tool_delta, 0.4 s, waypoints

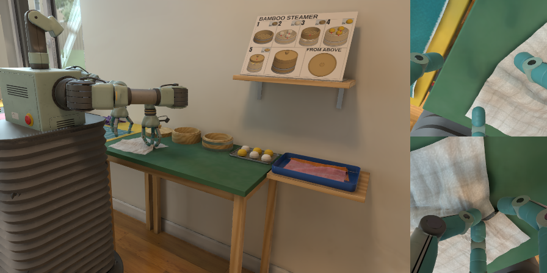R -266 450 1395, 2 100 -4, -6 -4 -100, 17, tips 0 -5 146, 28 16 147, -11 6 148. L -467 430 1521, -5 100 2, 88 4 47, 85, tips 0 51 147, 44 -25 147, -44 -25 146. Base. Camera 484, 1 28 96, 100 -3 0

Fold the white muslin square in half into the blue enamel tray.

R494497493500500500485t500501499i500500500m507496497 L500500500500500500501t500500501i501500500m499499500 B500500500
